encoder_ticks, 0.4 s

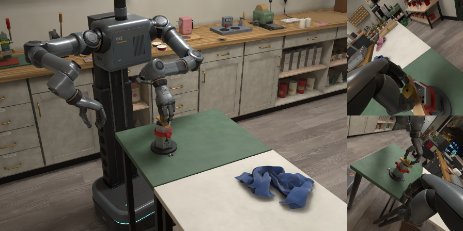R joints 40 92 -37 85 130 -80 -73, 520 -447 227, 0 0 -100, 25 97 0, 14, tips 17 31 123, 25 62 125, 6 62 124, -14 62 121. L joints 61 18 -66 97 28 -87 73, 558 -124 164, 0 1 -100, -98 18 0, 34, tips 16 -21 123, 26 -72 124, 6 -72 124, -13 -40 63. Torso joints 749. Base. Camera 1707 -999 923, -69 56 -46, 63 77 -1
2507,3095,1624,3014,3532,1143,1213,14,17,31,123,25,62,125,6,62,124,-14,62,121,2744,2253,1301,3153,2363,1062,2874,34,16,-21,123,26,-72,124,6,-72,124,-13,-40,63,749,0,0,2048

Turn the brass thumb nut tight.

2505,3095,1624,3011,3534,1142,1210,14,17,31,123,24,62,125,6,62,124,-14,62,121,2712,2293,1312,3227,2359,1030,2872,34,16,-21,123,26,-72,124,6,-72,124,-13,-40,66,749,0,0,2048
